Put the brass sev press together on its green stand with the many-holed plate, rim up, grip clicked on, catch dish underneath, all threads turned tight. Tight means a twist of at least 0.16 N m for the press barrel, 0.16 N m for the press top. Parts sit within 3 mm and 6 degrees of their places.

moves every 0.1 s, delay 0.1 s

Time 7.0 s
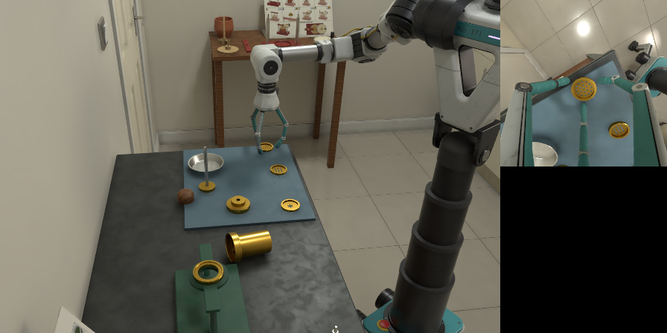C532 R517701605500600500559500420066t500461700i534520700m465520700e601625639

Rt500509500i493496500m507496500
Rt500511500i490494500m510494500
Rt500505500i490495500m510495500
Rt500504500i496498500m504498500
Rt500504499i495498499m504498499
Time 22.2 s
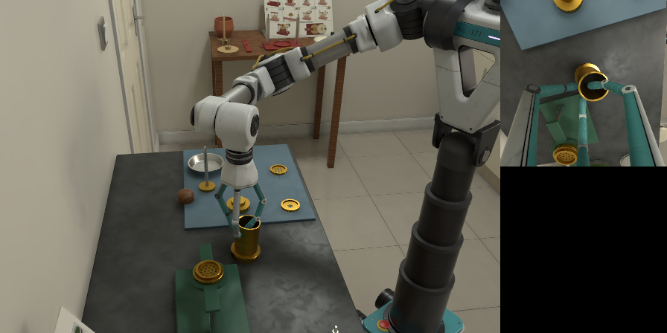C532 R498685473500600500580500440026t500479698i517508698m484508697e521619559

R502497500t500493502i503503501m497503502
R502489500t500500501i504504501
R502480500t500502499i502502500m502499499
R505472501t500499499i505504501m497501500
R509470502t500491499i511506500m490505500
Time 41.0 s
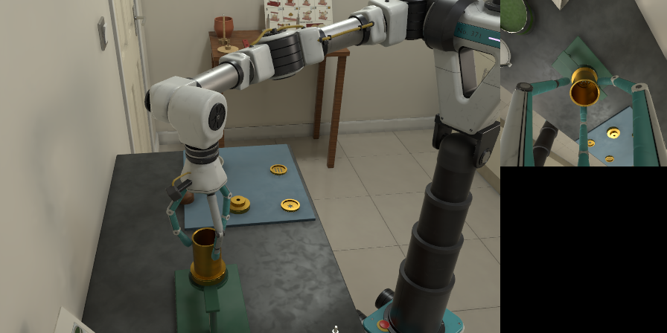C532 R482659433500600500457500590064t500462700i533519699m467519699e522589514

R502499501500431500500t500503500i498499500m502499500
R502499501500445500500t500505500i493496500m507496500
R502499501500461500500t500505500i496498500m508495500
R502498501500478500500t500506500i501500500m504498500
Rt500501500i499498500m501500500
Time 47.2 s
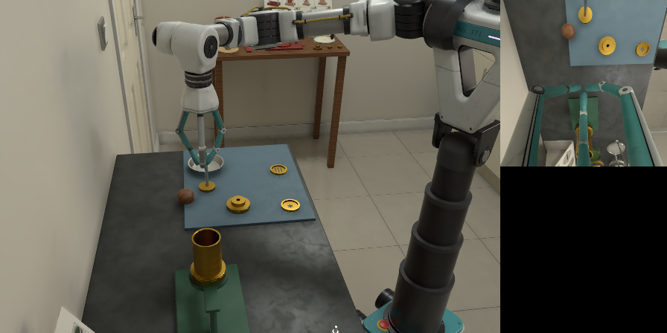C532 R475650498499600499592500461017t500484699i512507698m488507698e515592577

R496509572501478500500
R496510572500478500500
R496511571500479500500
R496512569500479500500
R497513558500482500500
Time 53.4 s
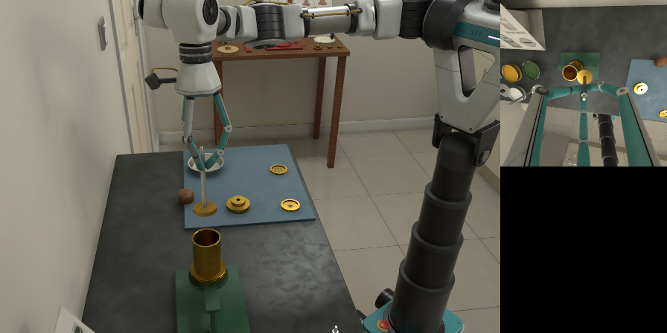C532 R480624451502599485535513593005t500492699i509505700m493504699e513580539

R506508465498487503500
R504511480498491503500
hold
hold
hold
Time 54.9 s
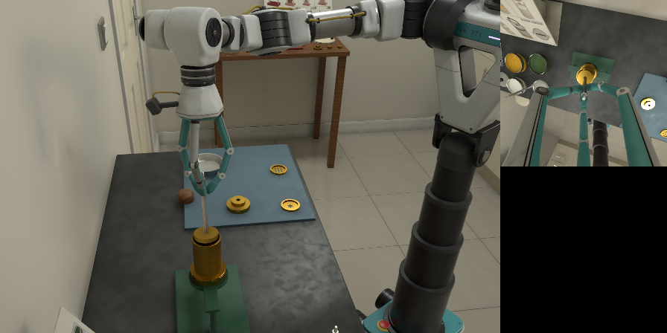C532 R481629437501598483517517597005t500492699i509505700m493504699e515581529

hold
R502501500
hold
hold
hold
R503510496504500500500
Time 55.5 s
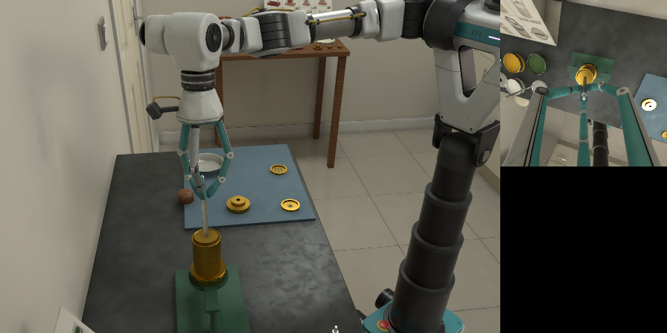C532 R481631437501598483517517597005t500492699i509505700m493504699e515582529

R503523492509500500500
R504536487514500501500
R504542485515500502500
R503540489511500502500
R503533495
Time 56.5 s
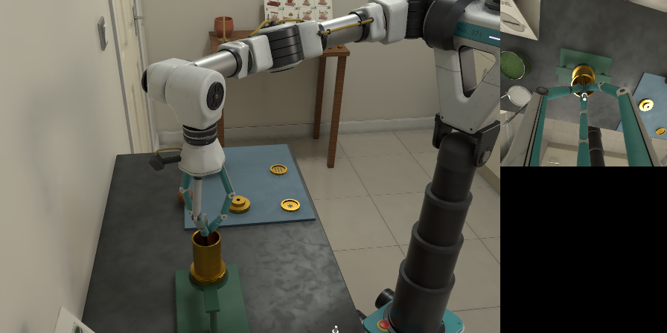C532 R482650434500600499517501599006t500492699i510505700m493504699e521585515

R502500500501500500500t500498500i502501500m499501500
Rt500498500i502501500m498501500
Rt500495500i505503500m495503500
Rt500492500m494504500
Rt500494500m495503500
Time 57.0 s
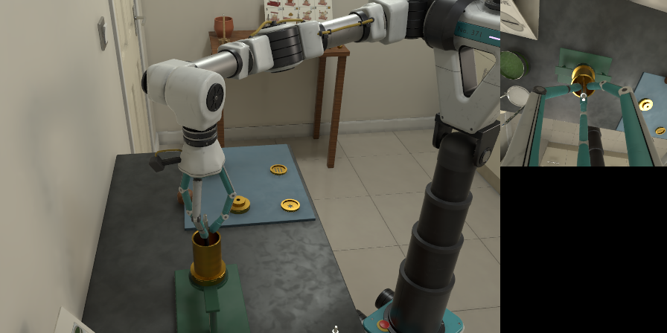C532 R482651434500600500517500599016t500486699i514507700m488507699e521585514

Ri501501500
R502496500
R502485500m499500500
R502471501
R502455502500498500500
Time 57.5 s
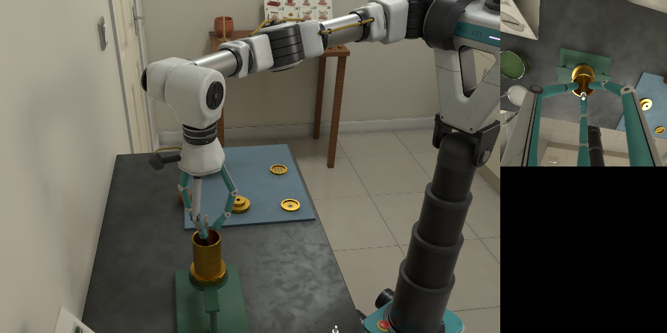C532 R482649434500600500517500599024t500482699i516509700m484509699e521584514

R503448506500495500500t500497500i503502499m497502500
R505456520500490500500t500491500i508505499m493504500
R508473537500485500500t500486500i512507500m488507500
R510495553500481500500t500484500i514508500m486508500
R511512562500478500500t500484500i515509500m485509500
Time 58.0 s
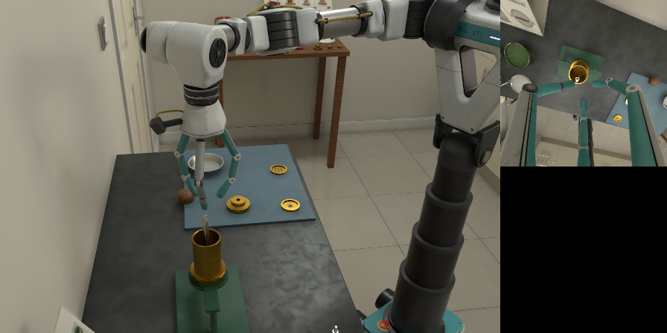C532 R482634438500600500509500600040t500473699i523513699m477513699e518578519

R512524564500477500500t500486500i513507500m487507500
R512530563500476499500i508505500m492505500
R513534562501476499500
R512537561501476499500
R512539560501476499500
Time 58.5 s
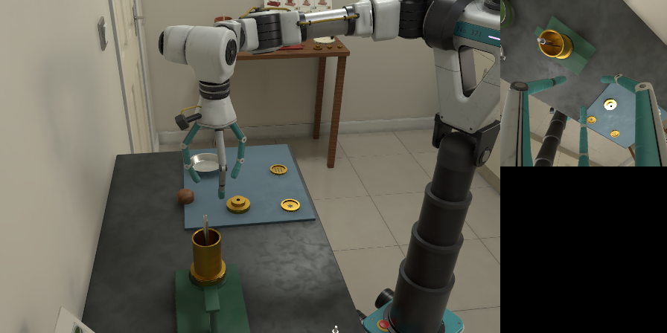C532 R486644466499600500474500597079t500453699i540523699m460523699e512586547

R512540559500476499500
R512540558500476499500
R512541558500476500500
R511542557500476500500
R511543557501476500500
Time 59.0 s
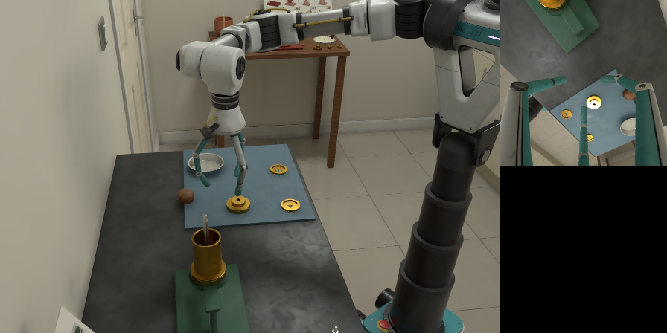C532 R490661489500600499444500583080t500453699i540523699m460523699e514593572

R511544556501476499500
R511545555501476499500
R510545553500476499500
R510544550500477500500
R508539542500480500500
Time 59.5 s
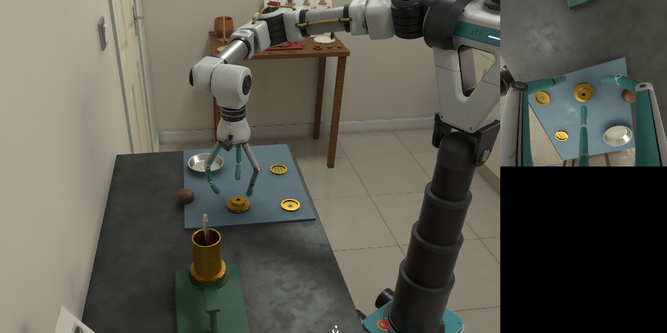C532 R494679511500600500420500560080t500453699i540523699m460523699e521596593

R507532532500485500500
R505520519500490500500
hold
hold
hold
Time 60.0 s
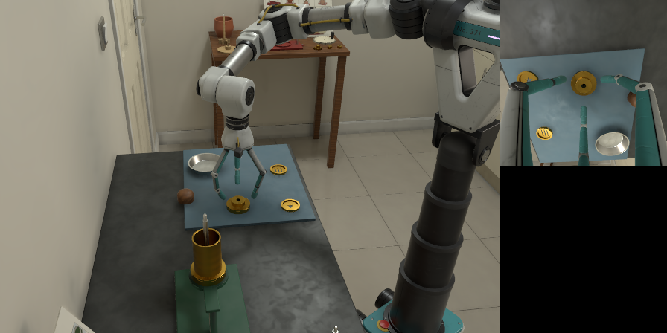C532 R496689521500600500411500545080t500453699i540523699m460523699e526596602

hold
R502511501
R502523501
R502531501
R502531501t500503500i498498500m502498500
R502522500t500508500i493496500m507496500
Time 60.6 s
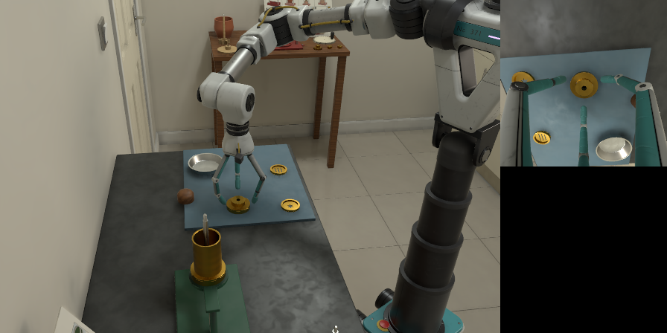C532 R496695522500600500411500545080t500453699i540523699m460523699e526598602

R502512500t500512500i490494500m510494500
Rt500501500i498499500m502499500
R501501500t500510498i485491497m514492497
Rt500527492i464479488m535480488
Rt500544485i446469475m554469475
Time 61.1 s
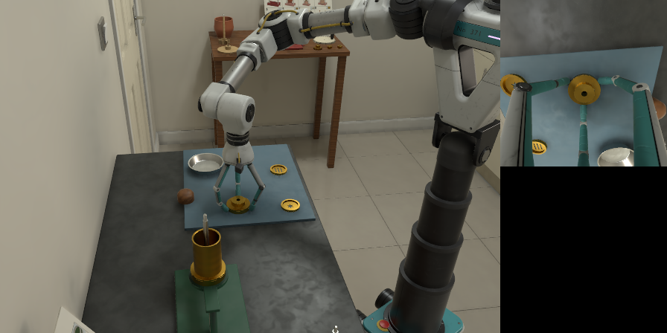C532 R496701522500600500411500545064t500462699i534520699m467519699e526601601

Rt500544485i444468474m555469474
Rm555469474
Rt500541486i445467474
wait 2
R501485497500498500500
R500470493500495500500
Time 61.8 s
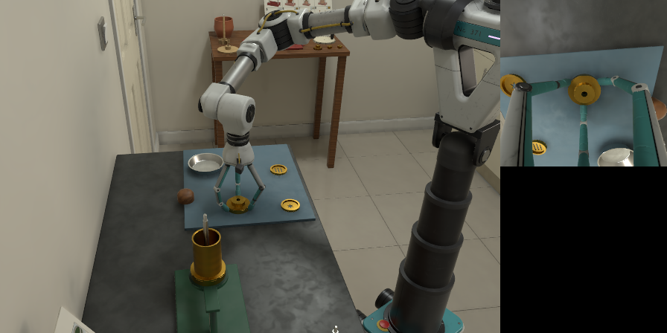C532 R496701522500600500411500545060t500465698i532519699m469518699e526601601

R498453481499489500500
R497443470500485500500
R496440459500482500500
R495441452500480500500
R494443448500480500500
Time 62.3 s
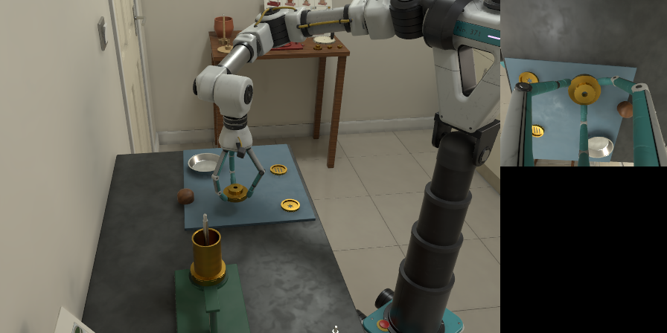C532 R494683513500600500404500529059t500466697i532519699m469519699e523597597

R494445447500480500500
R493446445500480500500i444468473m555468473
R493448443500480500500
R493450442500480500500
R493451441500480501500
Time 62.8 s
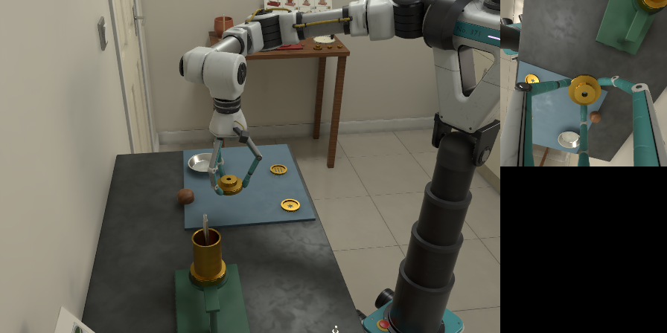C532 R491665493500600500400500505059t500466697i532519699m469519699e516594579

R493453440500480501500
R493454439500480501500
R492456438500480500500
R492457437500480500500
R492459436500480501500
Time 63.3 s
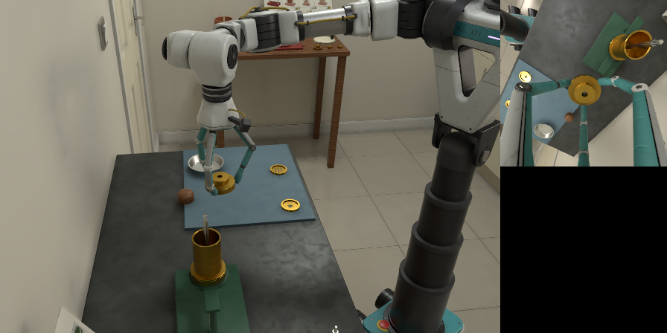C532 R487645467501600500403501474059t500466697i532520699m468519699e512587554

R493462435500480501500
R493469434500480501500
R493477436499481501500
R494493448499484501500
R496505464499488502500
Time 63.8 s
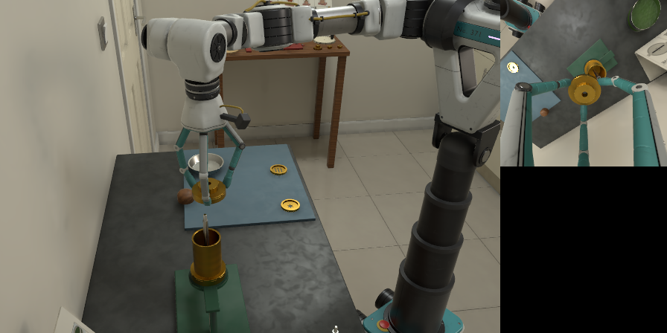C532 R483633441501600500414501449059t500466697i532520699m468519699e516577524

R499510481500492502500
hold
hold
hold
R502498500499500500500t500540487m556469473
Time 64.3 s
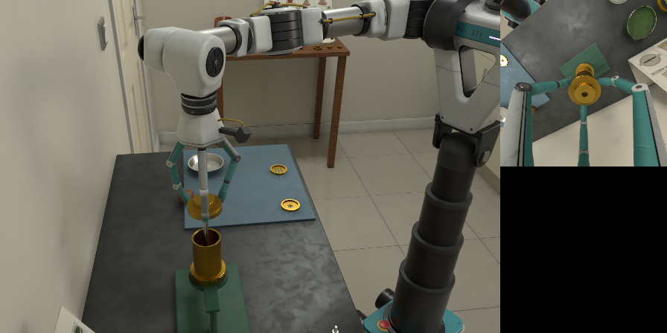C532 R482636434500600501419500442059t500466697i532520699m468519699e521575514

hold
R502502500
R501510499
R501521499
R501530499
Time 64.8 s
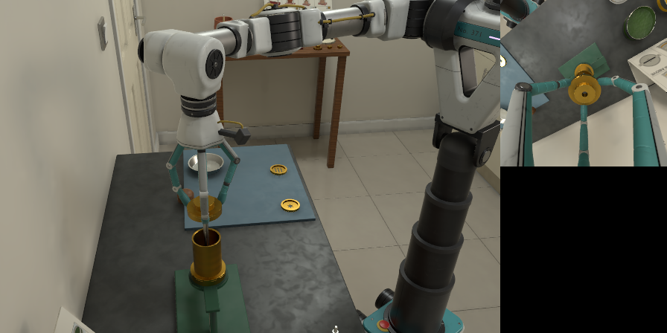C532 R482638434500600500419500442059t500466697i532519699m469519699e520576514

R502535499
R502535500
R503532500
R503526500
R503518500
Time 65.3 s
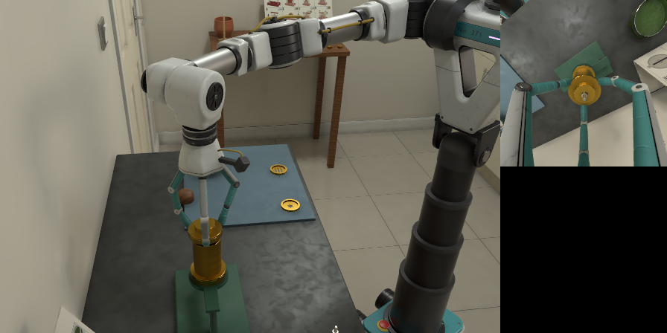C532 R482652434500600500419500442059t500466697i532519699m469519699e521583514

Ri443469473
hold
hold
R502501499500522500500
R502501499500544500500
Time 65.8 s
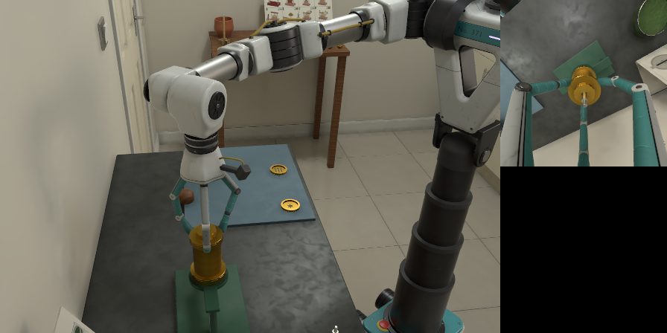C532 R482655434500600500419500442059t500466697i532519698m469519699e521585515

R502501498500562500500
R502501498500569499500
R502501498500572499500
R502501498500573499500
R502501498500573500500
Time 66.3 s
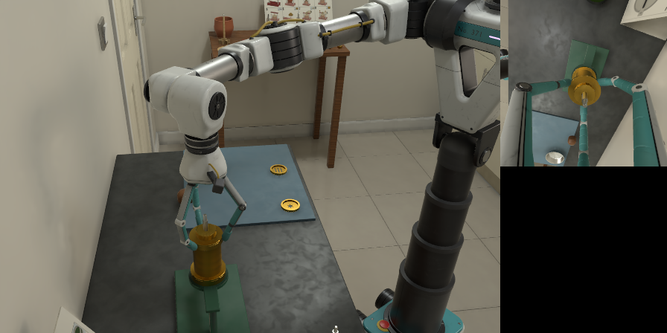C532 R482655433500600500402500521059t500466697i531520698m468519699e521585514

R502501498500573500500
R501501498500572500500
R501501498500572499500m557470472
R501501499500573499500
R501501499500573500500
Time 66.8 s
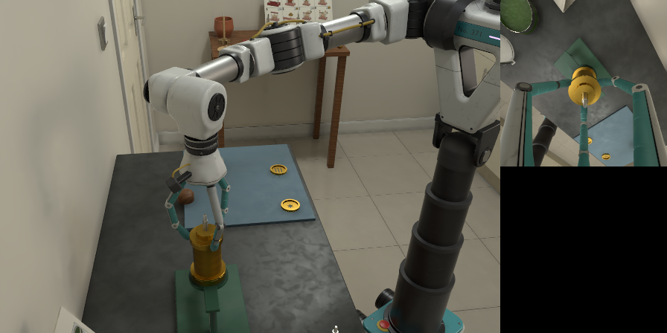C532 R482655433500600500463500593059t500466697i532520698m469519698e522586513

R501501499500573500500
R501501499500573500500
R501501499500573500500
R501501499500573500500
R501501500500572500500i443469473m555468473e502508499
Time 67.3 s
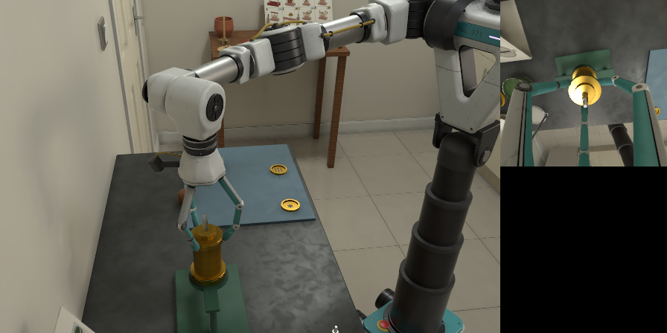C532 R481655433500600500558500582059t500466697i533520698m470520698e522586513

R501501500500572500500
R501501500500573500500
R501501500500573500500
R502501500500573500500
R502501500500573500500
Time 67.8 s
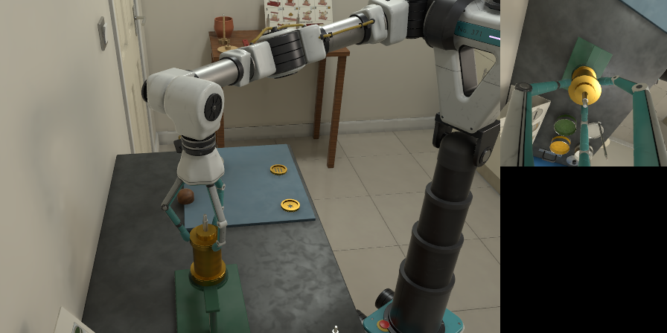C532 R481655433500600500600500497059t500466697i533519698m470520698e522588513

R502501500500573500500
R502501500500573500500
R502501500500572500500i442471473
R502501500500572500500
R503501500500573500500
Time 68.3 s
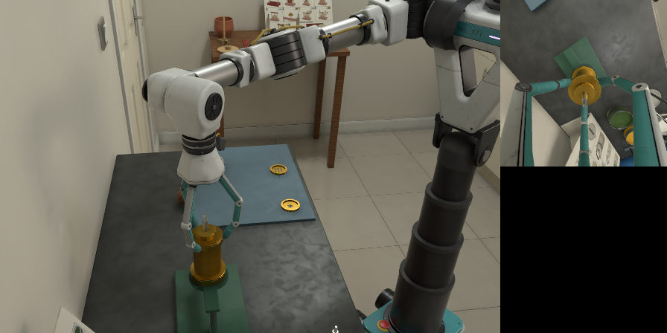C532 R481655434500600499561499421059t500466697i533519698m470519698e522589513

R503502499501570500500t500530492i454477483m542475483
R503502499501557500500t500511498i484492497m515491497
R502502499501540500500t500499500i501500500m500501500
R502502499500522500500i501501500m500501500
R502502500500507500500t500499500i501501500m499502500
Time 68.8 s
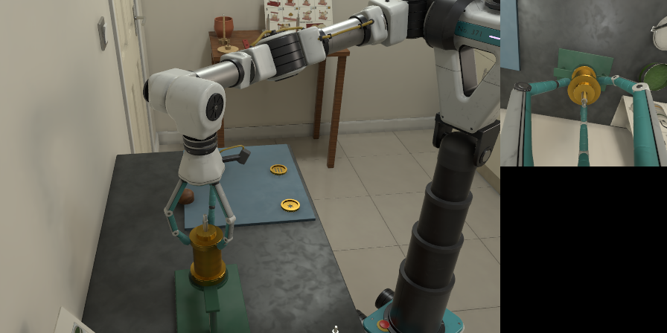C532 R481655434500600500477500403063t500463698i534519699m468519699e522590513

R502501500500481500500t500499500i501501500m499501500
R502499500500456500500t500499500i503502500m498502500
R501498499500437500500t500499500m498501500
R501498499500428500500i501501500
R501498499500425500500
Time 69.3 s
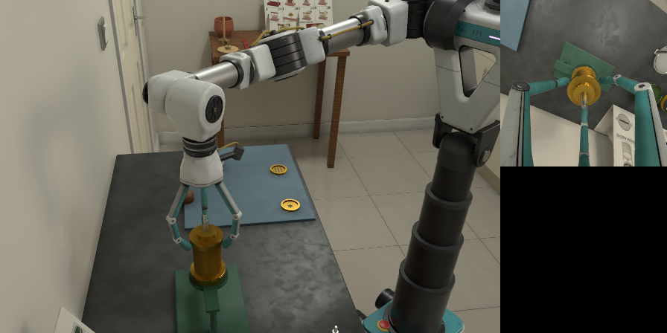C532 R481656434500600500519500402069t500461698i537522699m466522699e522590513

R501498499499424500500
R501498499499424500500t500499500m499500500
R501499499499424501500t500498501m498500501
R502499499500424501500i500500501
R503499499500424501500t500498502
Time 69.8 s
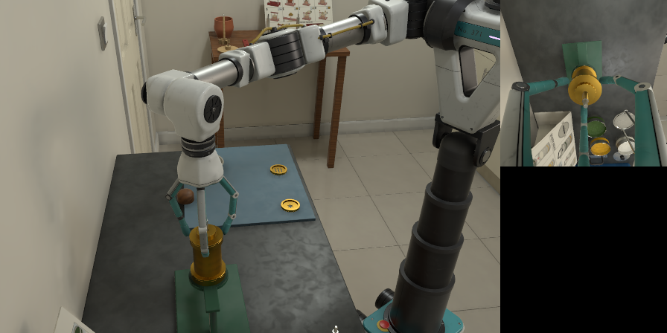C532 R481656433500600500594500466071t500459698i537522699m464522699e522588513

R503498499500424500500t500499501
R503499499500424500500
R503499499500424500500
R503499500499424500500
R503498500499424500500
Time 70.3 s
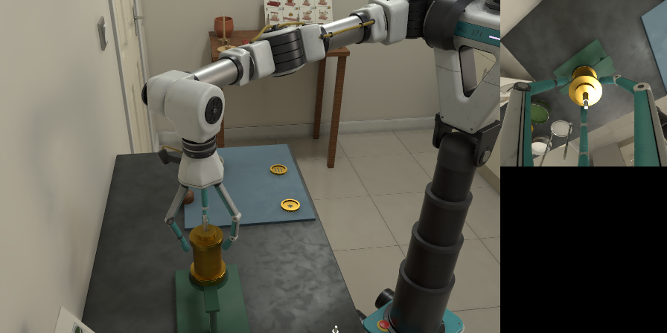C532 R481656433500600500577500564072t500458700i537522700m463522699e522587513

R503498500499423500500t500499500
R503498500500423501500e501502499
R503499501500424501500
R503499501500424500500
R503499502500424500500
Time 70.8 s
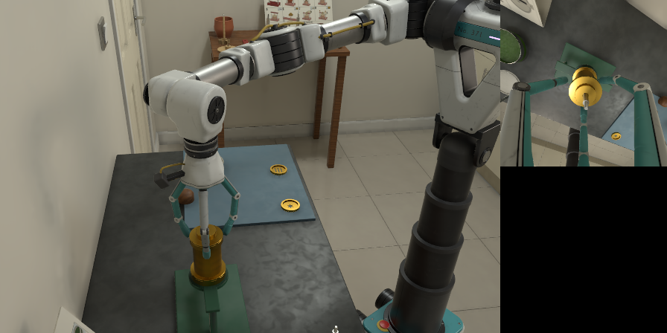C532 R482656433500600500483500598073t500457700i537522700m463522699e522587513

R502498501500424500500
R502498501499424500500m499500500
R502498501499424500500
R502499502500424500500
R502499502500424500500
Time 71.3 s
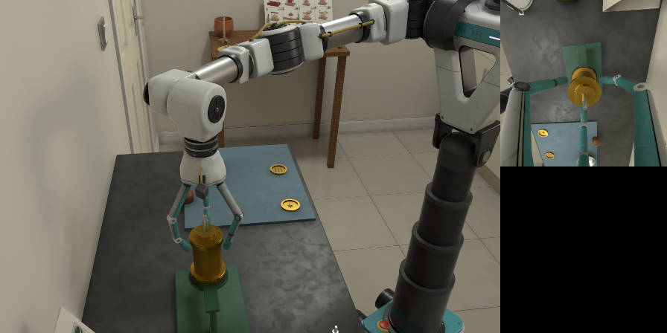C532 R482656433500600500406500535073t500457700i537522700m463521699e521586514

R501499502500426500500t500503500i498498500m502499500
R501499501500441500500t500508500i496497500m507496500
R501499501500459500500t500505500i496497500m509495500
R502499500500478500500t500505500i495498500m504498500
Rt500502500i498499500m502500500
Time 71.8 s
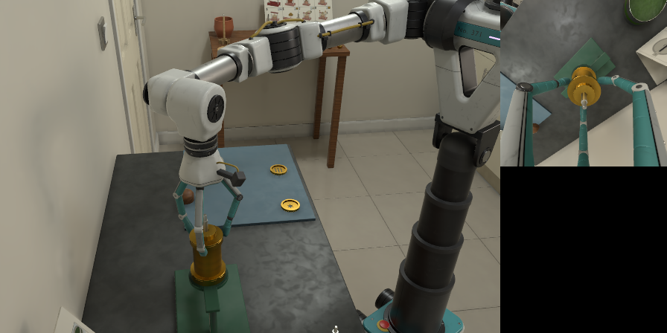C532 R482656434500600500411500454064t500462700i534520700m467518700e521585515

Rt500519496i477486494m522488494
Rt500536489i457473483m544475483
Rt500548482i444466472m559467471
R502498500
R502498500500512500500t500545483m557468472
R502498499500534500500t500544484i446466473
